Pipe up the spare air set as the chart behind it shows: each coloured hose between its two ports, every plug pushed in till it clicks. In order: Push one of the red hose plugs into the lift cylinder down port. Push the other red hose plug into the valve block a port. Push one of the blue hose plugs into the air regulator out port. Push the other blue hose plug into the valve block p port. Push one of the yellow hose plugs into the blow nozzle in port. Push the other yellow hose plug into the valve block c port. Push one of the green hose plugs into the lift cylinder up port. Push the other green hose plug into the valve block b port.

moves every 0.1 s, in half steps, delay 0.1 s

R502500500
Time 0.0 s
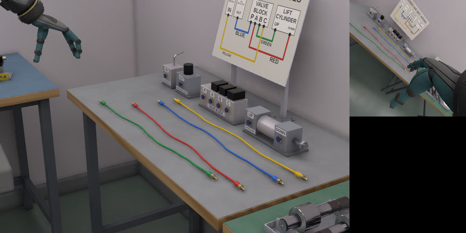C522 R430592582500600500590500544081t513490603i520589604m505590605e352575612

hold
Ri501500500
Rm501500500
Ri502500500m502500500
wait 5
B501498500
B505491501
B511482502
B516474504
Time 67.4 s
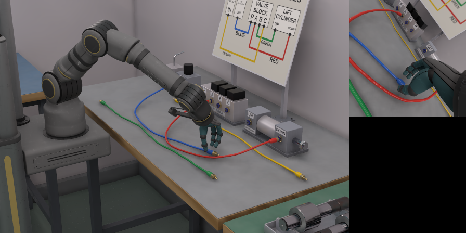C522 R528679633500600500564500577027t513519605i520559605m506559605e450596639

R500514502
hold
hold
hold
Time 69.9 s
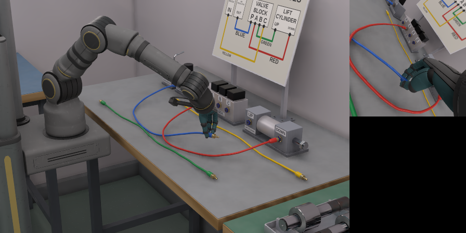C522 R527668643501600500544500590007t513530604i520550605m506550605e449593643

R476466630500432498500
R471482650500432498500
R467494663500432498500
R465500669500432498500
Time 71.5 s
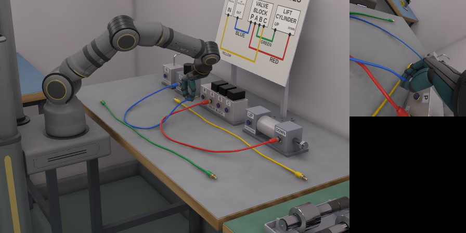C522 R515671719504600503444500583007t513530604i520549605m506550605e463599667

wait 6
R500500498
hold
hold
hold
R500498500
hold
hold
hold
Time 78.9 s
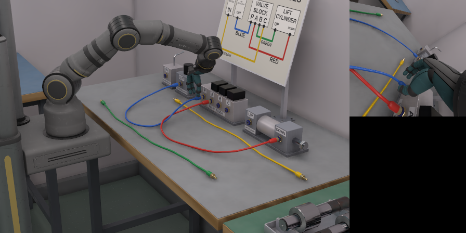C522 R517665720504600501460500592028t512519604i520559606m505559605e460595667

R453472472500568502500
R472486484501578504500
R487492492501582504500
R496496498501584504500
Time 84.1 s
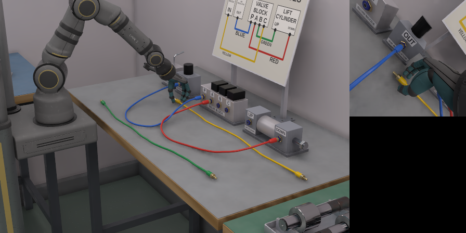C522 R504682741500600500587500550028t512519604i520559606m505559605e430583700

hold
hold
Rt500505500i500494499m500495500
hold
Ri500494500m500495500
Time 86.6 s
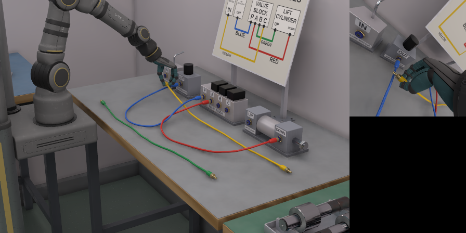C522 R493667749499600500599501514007t513528604i520548606m506548605e412578708

R464478544498570498500
R468486544498568498500
R470492545500568498500
R472496545500568500500
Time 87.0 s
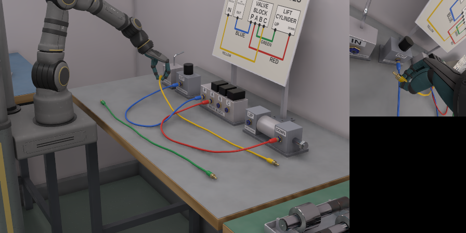C522 R487663757500600500596500472007t513528604i520548606m506548605e409579715

R474500545500568500500
R478502546500566500500
R478504546498566500500
R480506548500566500500
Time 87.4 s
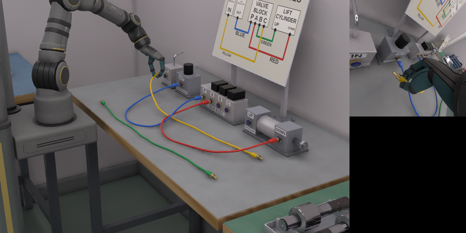C522 R483663763500600500583500444007t513528604i520548606m506548605e410582723

R482510550500566500500
R483516554500562500500
R488528561500552500500
R496536564500540502500
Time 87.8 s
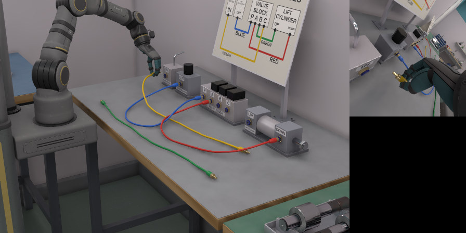C522 R480665771501600500558499419007t512528604i520548606m506548605e413590734

R501540559500526502500
R504536549500516500500
R504526531
Rt502517495i499491497m499491496
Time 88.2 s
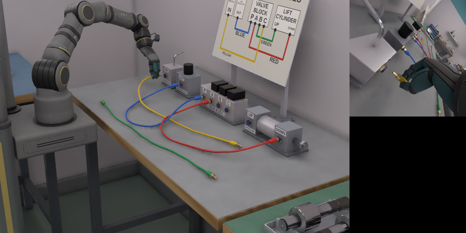C522 R480670780500600499545499411007t512528604i520548606m506548605e417601744

hold
hold
Rt503517494
hold
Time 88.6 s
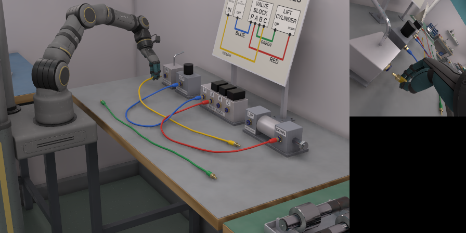C522 R481672781501600499544499410008t512527605i521547606m506548606e418604745

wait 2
R502498500502502500500
R504498501502508500500
R508498501504514499500
R510500501502516498500t504518493
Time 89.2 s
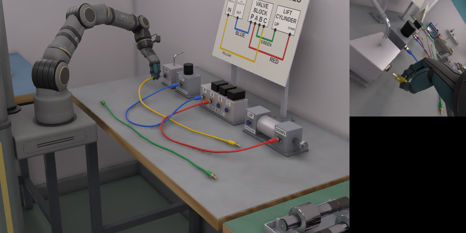C522 R481672781501600500543500410008t512527605i521547606m506548606e419604745

R512500503502512498500
R512500503
R512498503
R512500503
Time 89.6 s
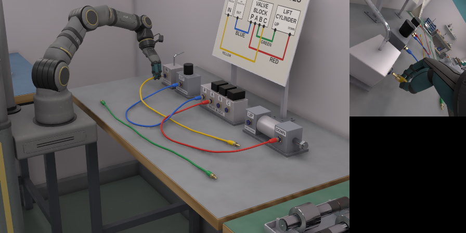C522 R482672782502600501537500407008t512527604i521547606m506548606e421607746

R511498505
R511498505
R511498505
Rt505519493i497491496m498490495
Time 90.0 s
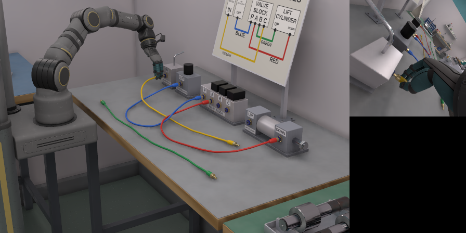C522 R484672783501600501537500407008t512528604i521547606m506548606e422609747

R502500498t506522491i497489495m498488494
Rt506523491i497488495
Rt506523490
R500498498t503524491
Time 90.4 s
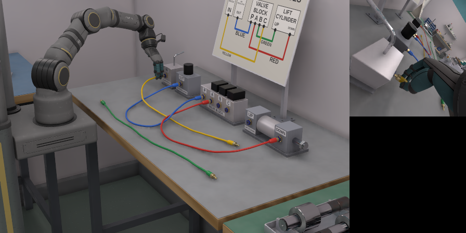C522 R484672783502600501537500407007t512528604i520547605m505548605e422608747

Ri497488495
hold
Rt504525490i497487495m500487494
R504498501t505531484i497483492m499483491
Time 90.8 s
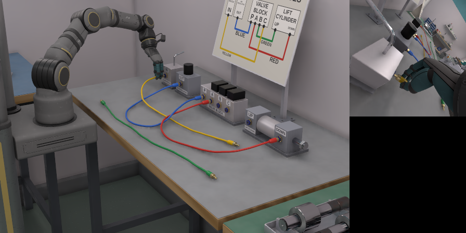C522 R484672783502600501537500407007t511528604i520547606m505548606e422608747

R508498503t505531485i497483493m498484491
R511500507t506533483i497482492m497483490
R513500510t507536480i499480490m497481489
R514500514t508538477i497478489m497479487
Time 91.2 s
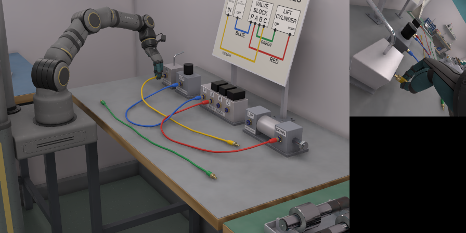C522 R484672783501600501537500407007t510528604i518547606m507548606e422609747

R514500514t508539477m498478487
R514500516502500498500
R516500518
R518502516
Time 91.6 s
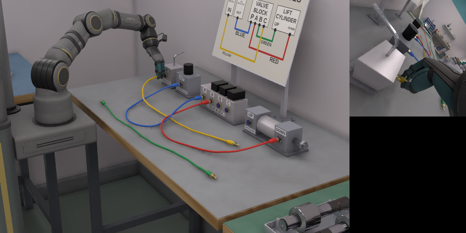C522 R485672784501600501536500407006t510529604i521548606m505549606e424613748

R519502512
R517500508
R517500506
R514500504
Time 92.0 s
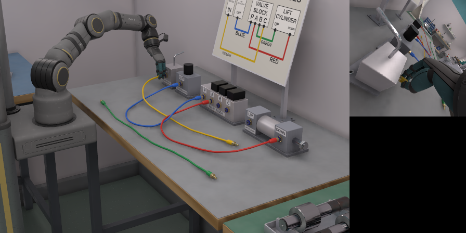C522 R486672785501600501536500407006t510530604i521548606m506549607e425614748

R506500501
R501500496
R495500493
R495500493
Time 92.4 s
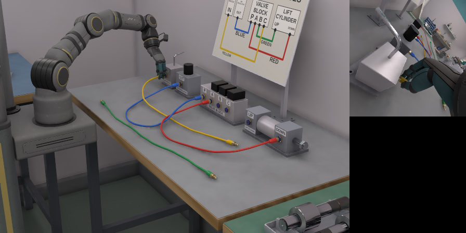C522 R486672785502600501536500407006t510530604i521547606m506549607e425613748

hold
hold
hold
hold
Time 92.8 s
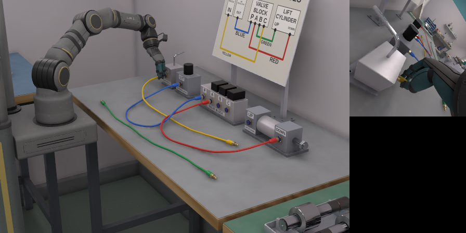C522 R486672784502600502537501407006t512529604i521547606m506548606e423610747

R500498498
hold
hold
hold
R500498498
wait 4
Rt506537480i494479490m497479488
Rt504522490i497490495m499490493
Rt502500499i499505499m500505498
Rt501490500i499510499m499511499
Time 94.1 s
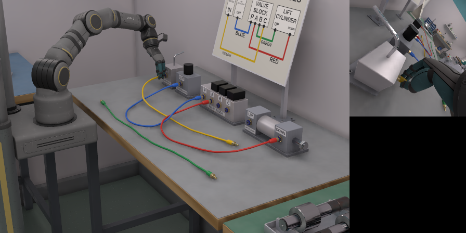C522 R486672784502600502537501407008t512529604i521549606m507550606e423611747

Rt501489500i499512499m499511499
Rt501489500i499510500m499508500
Rt500496500i500504500m499503500
hold
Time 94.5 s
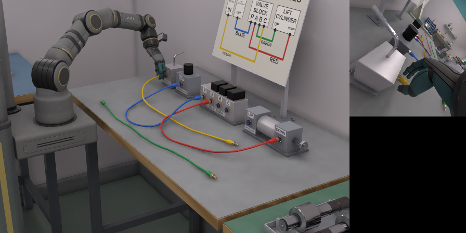C522 R486671784502600502537501407030t513518604i520560605m505560605e423610747

R499490496t500502500m500499500
R491470493
R478452485500490500500
R459444473500472500500
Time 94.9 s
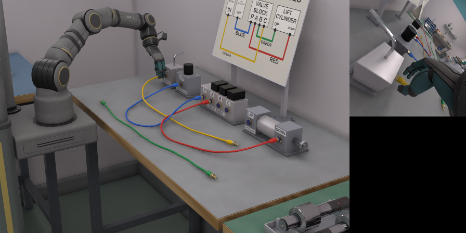C522 R485669784502600502537501407028t513519604i520560605m505559605e423609747

R449448459498452500500
R451460443498436500500
R468476431498424500500
R496488421498418502500
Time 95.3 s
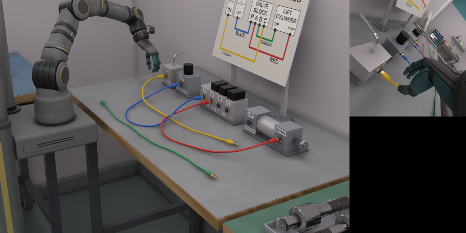C522 R478661776502600502563500422027t513520604i520559605m505559605e411591736

R521494414498416502500
R538498410498416502500
R544500409498416500500
R548500409498416500500
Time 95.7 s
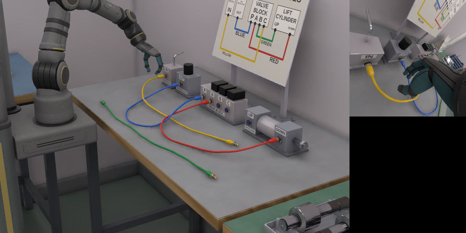C522 R481660765501600502588500453027t513520604i520559605m505559605e408582723

R548500409498416500500
R550500410498416500500
R547500413500420500500
R542500423500428500500
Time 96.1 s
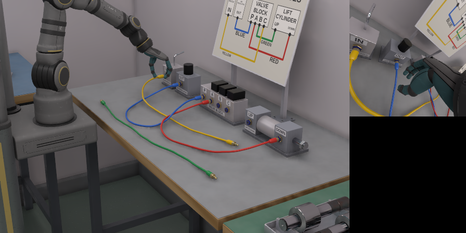C522 R489661749499600501600501502027t513520604i520559605m505559605e407577705

R539498432500438498500
R536498440498444498500
R536498442498446498500
R534498442498448498500
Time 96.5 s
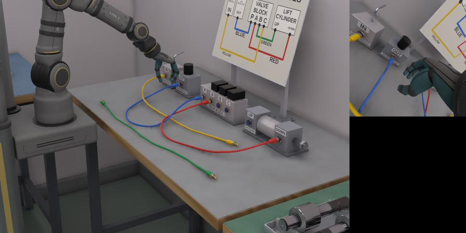C522 R494661741499600501595501530027t513520604i520559605m505559605e408576701

R535498444500446498500
R536498442500444498500
R538496440500440498500
R535496446501444496500
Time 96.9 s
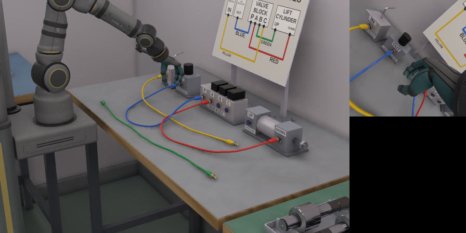C522 R499661731499600499583501555027t513520604i520559605m505559605e411577701

R530496457502454496500
R520498472502470498500
hold
hold
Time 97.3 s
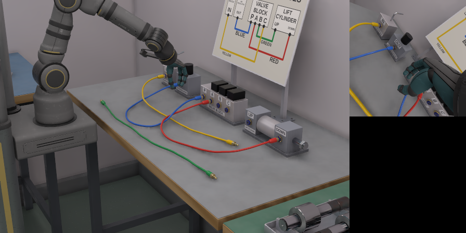C522 R503661724500600500568500574027t513520604i520559605m505559605e418578701

hold
hold
hold
B500498500
B500491500
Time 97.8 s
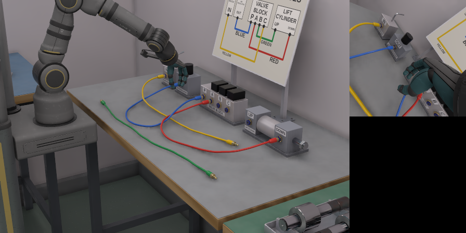C522 R503661724500600500567500574027t513520604i520559605m505559605e418579701

B500481500
R502500496500500500500 B500470500
B500459500
B500450500
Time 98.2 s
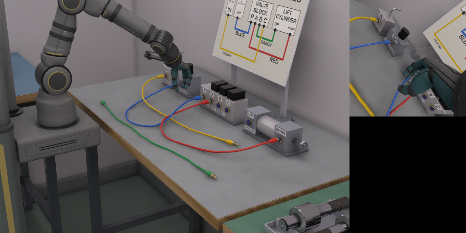C522 R509661714500600500567500574027t513520604i520559605m505559605e424579691

B500443500
B500438500
B501433500
B501431501
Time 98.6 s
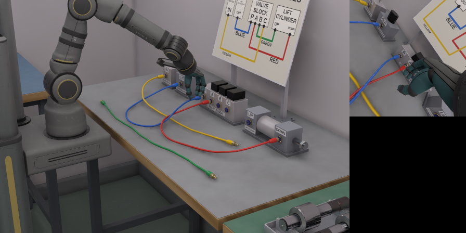C522 R520661695500600500567500574027t513520604i520559605m505559605e433579675

B500430501
B500432500
B500435500
B500440500
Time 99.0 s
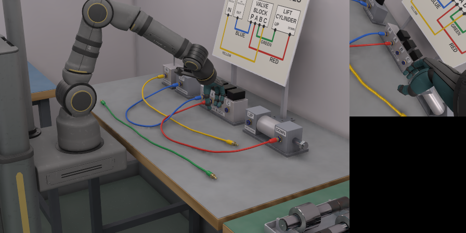C522 R535660670500600500567500574027t513520604i520559605m505559605e448578650

B500446500
B500455500
B500464500
B500475500
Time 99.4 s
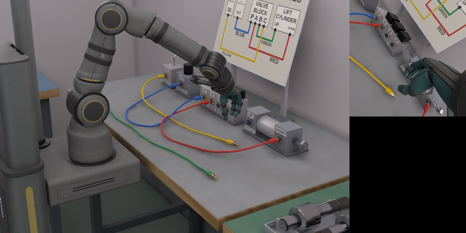C522 R546661650500600500567500574027t513520604i520559605m505559605e461579627

B500486500
hold
hold
hold
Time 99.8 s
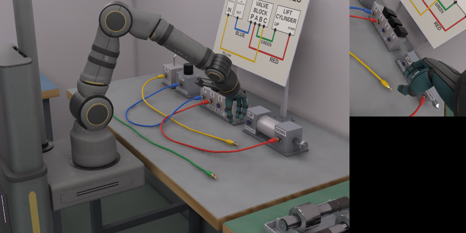C522 R548661648500600500567500574027t513520604i520559605m505559605e463579624

hold
hold
hold
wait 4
R495522505
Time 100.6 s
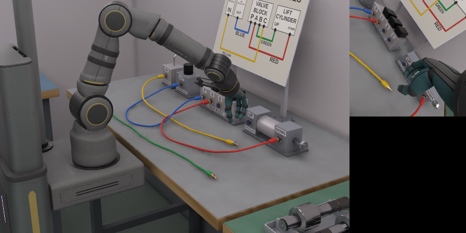C522 R548661648500600500567500574027t513520604i520559605m505559605e463578624

R491546511500502500500
R484572516
R482584518500504500500
R484582516
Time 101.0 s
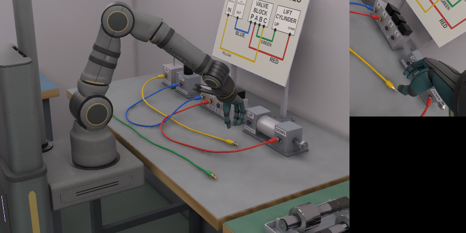C522 R546669650500600500568500574027t513520604i520559605m505559605e465579626

R489574511
R493560505
R498548502
R500532500
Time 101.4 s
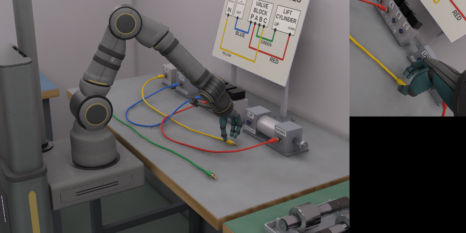C522 R545679651500600500568500573027t513520604i520559605m505559605e469581627

hold
hold
hold
R500500500
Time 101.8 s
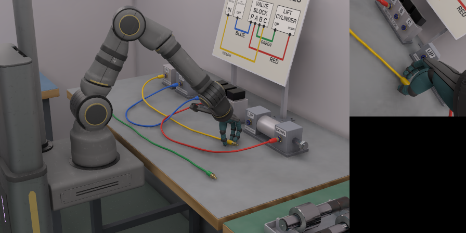C522 R544682651500600500568500573027t513520604i520559605m505559605e471582627

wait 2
Rt500504500i500496500m500496500
hold
Ri500496500m500496500
Rt500503500i500496500m500496500
Rt500503500i500496500m500496500
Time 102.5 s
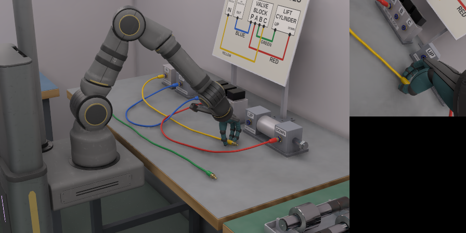C522 R544682651500600500568500573020t513523604i520556605m505556605e471582627

Ri500496500m500496500
Rt500503500i500496500m500495500
Rt500503500i500496500m500495500
Rt500504500i500495500m500495500
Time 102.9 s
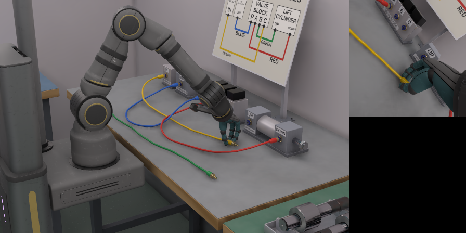C522 R544682651500600500568500573012t513526604i520551605m505550605e471582627

Rt499499500i500495500m500501500
Rt499501500i500498500m500499500
Rt500510497i499497498m500495497
Rt502520493i498493497m499490496
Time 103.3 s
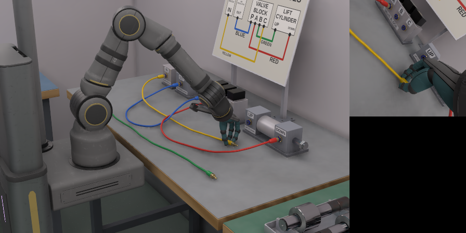C522 R544682651500600500568500573011t513525605i521548606m505549606e471582627

Rm499491496
R502490500t502517494
R502470500i498492497
R499454508500494500500m500491496
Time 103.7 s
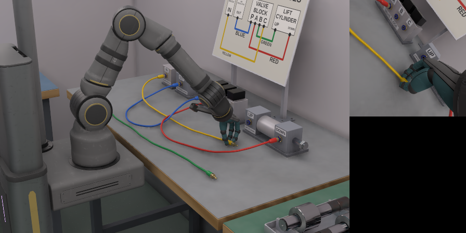C522 R544682651500600500568500573008t513528604i520548605m505548605e471582627

R494448519500482500500
R486452534500466500500
R480462548500452502500
R477472556500442502500
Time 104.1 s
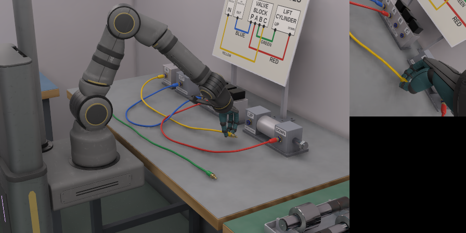C522 R544675654501600500563500578008t513528604i520548605m506548605e468580627

R477480558500436502500
R477486556500434500500
R477490552500432500500
R478492548500432500500
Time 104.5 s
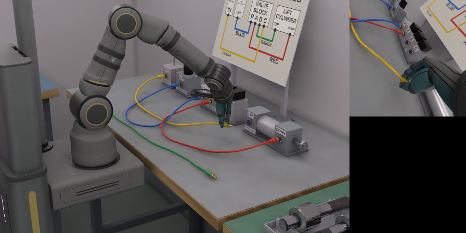C522 R540671662500600500535500594008t513528604i520548605m506548605e469581628

R478494544500432500500
R481496540500432502500
R481500538500432502500
R481502538500432502500
